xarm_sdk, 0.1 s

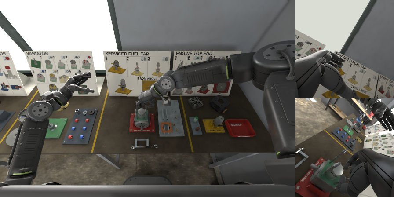R 456 10 166, 0 -2 -100, 3 100 -2, 9, tips 14 24 90, 15 54 92, 5 36 61, -8 34 53, -18 34 47. L 504 255 299, 38 -90 -22, -92 -35 -17, 81, tips 13 10 103, 18 -89 104, 3 -89 105, -11 -90 102, -24 -88 86. Base. Head 0 53. Camera 127 1 676, 60 0 -80, 0 -100 0
right.set_servo_cartesian([456.4, 9.8, 166.1, -178.9, 0.1, 178.1])
right.set_gripper_position(92)
right.move_thumb(14.0, 24.0, 90.1)
right.move_index(14.5, 54.3, 91.6)
right.move_middle(5.5, 36.3, 61.2)
right.move_ring(-8.1, 33.8, 53.1)
right.move_little(-18.1, 33.7, 47.3)
left.set_servo_cartesian([503.9, 255.4, 298.6, -142.8, -73.9, -105.5])
left.set_gripper_position(850)
left.move_thumb(12.6, 10.3, 103.3)
left.move_index(17.8, -89.0, 104.3)
left.move_middle(3.3, -89.5, 105.3)
left.move_ring(-10.6, -90.1, 102.1)
left.move_little(-23.6, -87.9, 85.7)
base.move(0.0, 0.0, 0.0)
head.move(-0.1, 52.8)

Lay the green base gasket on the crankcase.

right.set_servo_cartesian([456.8, 10.0, 195.8, -178.9, -0.1, 178.1])
right.move_thumb(14.0, 23.2, 90.1)
right.move_index(14.5, 54.1, 92.0)
right.move_middle(5.5, 36.5, 61.5)
right.move_ring(-8.1, 33.0, 57.3)
right.move_little(-18.1, 33.7, 48.3)
left.set_servo_cartesian([504.2, 255.5, 298.5, -142.7, -73.8, -105.6])
